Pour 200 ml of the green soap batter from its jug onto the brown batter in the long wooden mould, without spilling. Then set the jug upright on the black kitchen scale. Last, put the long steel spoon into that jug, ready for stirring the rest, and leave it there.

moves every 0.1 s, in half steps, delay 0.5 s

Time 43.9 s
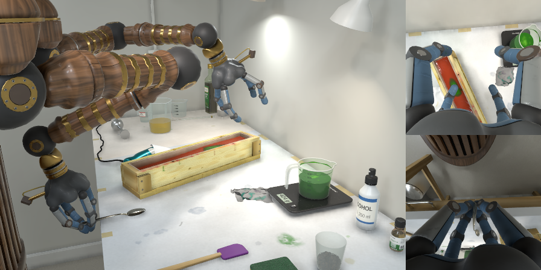C518 R413642486530595507549478584001t500490680i509501680m500511680r491500680e484531487 L536577570549587512575465444133t500576679i576500679m500423679r424500679e415516619

Rt500487500i517501501m501516501r483499501
Rt500490501m500511501
Ri505499500r497500499
Ri501499500m500500499
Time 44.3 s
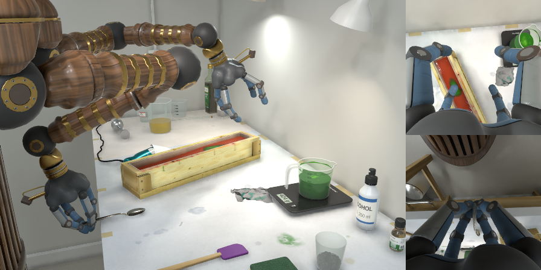C518 R413642486530595507549478584003t500489679i510500679m500511679r490500679e484531487 L536577570549587512575465444133t500576679i576500679m500423679r424500679e415516619

Rm500499500r500501500
Rt500501500
hold
Ri499500500m499499500r501501500
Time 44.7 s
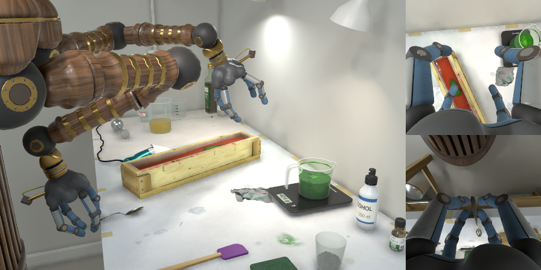C518 R413642486530595507549478584034t500474679i526501679m501527679r473499679e484531487 L536577570549587512575465444133t500576679i576500679m500423679r424500679e415516619

hold
Rr501500500
hold
R498498496
